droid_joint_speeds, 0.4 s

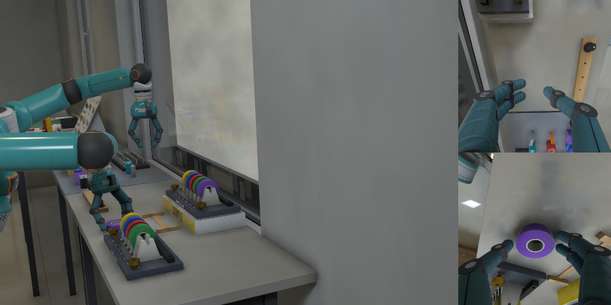R joints 114 31 -80 107 78 -98 57, 431 12 22, 17 -18 -97, 72 69 0, 68, tips 0 -43 145, 12 43 147, -12 42 147. L joints 119 84 -72 92 -77 99 -134, 539 330 192, -1 1 -100, -99 -16 0, 28, tips 0 23 145, 12 -22 147, -12 -22 147. Torso joints 346. Base. Camera 547 -1529 487, 14 97 -18, 99 -16 -6

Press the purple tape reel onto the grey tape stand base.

[-0.01, 0.00, -0.01, 0.00, -0.01, 0.01, 0.00, 0.49, 0.000, 0.011, 0.000, 0.000, -0.010, 0.000, 0.000, -0.009, 0.000, 0.00, 0.00, 0.00, 0.00, 0.00, 0.00, 0.00, 0.79, 0.000, 0.000, 0.000, 0.000, 0.000, 0.000, 0.000, 0.000, 0.000, 0.000, 0.000, 0.000, 0.000]
